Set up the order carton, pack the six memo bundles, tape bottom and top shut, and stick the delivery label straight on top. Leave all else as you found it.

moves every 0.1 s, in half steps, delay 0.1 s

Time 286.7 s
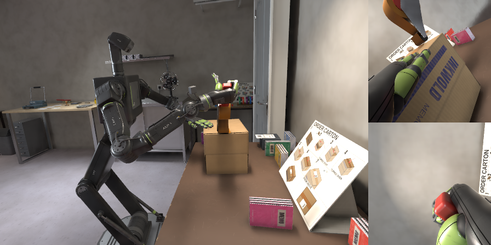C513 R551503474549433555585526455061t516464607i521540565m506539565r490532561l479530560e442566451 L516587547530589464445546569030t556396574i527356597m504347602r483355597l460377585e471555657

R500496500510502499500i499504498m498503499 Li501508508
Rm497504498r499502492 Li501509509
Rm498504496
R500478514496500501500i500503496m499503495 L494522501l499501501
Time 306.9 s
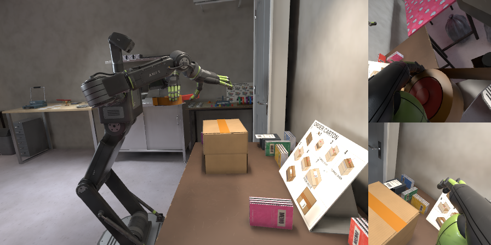C513 R528521482512588546594475524096t516464606i521629607m504630608r487630604l470624584e432507428 L479537592500600500504500600096t516506624i521389620m504390624r487394622l472396603e459516682

hold
R498496502
hold
hold
hold
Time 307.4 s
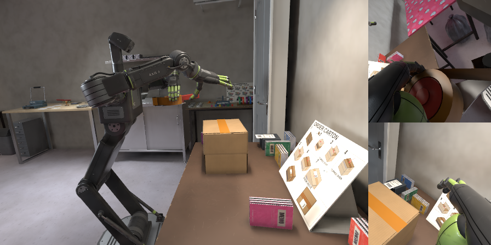C513 R527521482512588546594475524096t516464606i521629607m504630608r487630604l470624584e432507428 L479537592500600500504500600096t515507624i521389620m504390624r487394622l472396603e459516682

B502499496
B506498488
B511497479
B515496471
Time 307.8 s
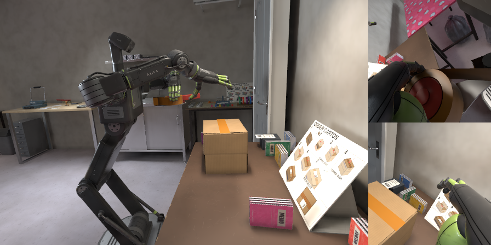C513 R527520479513588545594475522096t516464606i521629607m504630608r487630604l470624584e431507427 L481537590500600500507500600096t515507624i521389620m504390624r487394622l472396603e462516680

B519495463
B522493455
B526492449
B529491442
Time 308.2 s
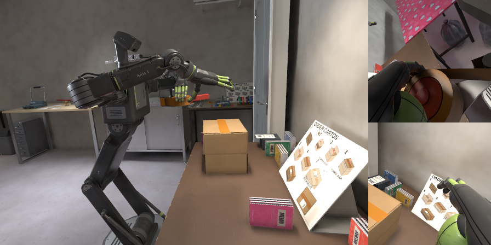C513 R525521461518588543596475510096t516464606i521629607m504630608r487630604l470624584e424507422 L493537577500600500519500598096t515507624i521389620m504390624r487394622l472396603e483517671

B532490436
B534488431
B536487428
B538487423
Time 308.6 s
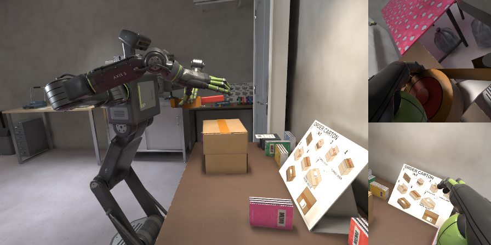C513 R517521434526588539596475491096t516464606i521629607m504630608r487630604l470624584e411507416 L509537554499600500538500593096t515507624i521389620m504390624r487394622l472396603e516517648

B540487421
B540486420
B541486419
B540486419
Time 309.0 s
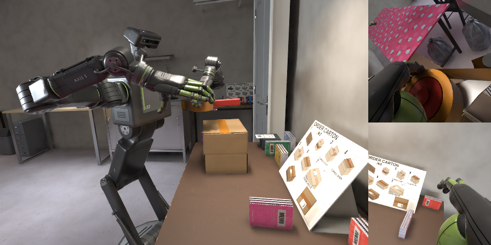C513 R500521403535588531591475468096t516464606i521629607m504630608r487630604l470624584e393507411 L521537521499600500559500581096t515507624i521389620m504390624r487394622l472396603e550516612

B540486420
B539487422
B537488425
B535488429
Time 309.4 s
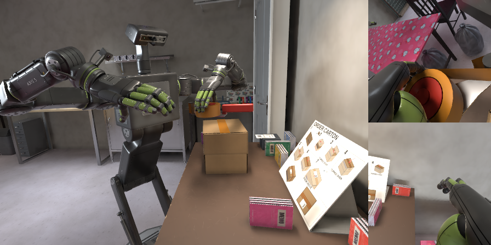C513 R476521377542588522581475447096t516464606i521629607m504630608r487630604l470624584e374507411 L525537486500600500577500564096t515507624i521389620m504390624r487394622l472396603e575516567

B533489434
Lt495462500i500524506m501522502r503512502 B530490439
B527491445
B524492452
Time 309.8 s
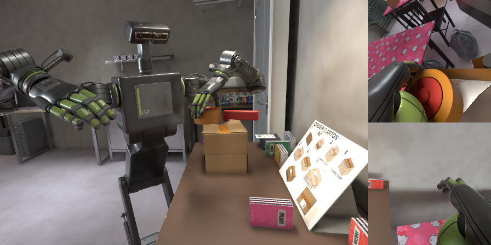C513 R455521362545588514570475433096t516464606i521629607m504630608r487630604l470624584e358507415 L522537461500600500587500549096t515507624i521389620m504390624r487394622l472396603e587516526

B521494460
B517495468
B512496475
B508498484
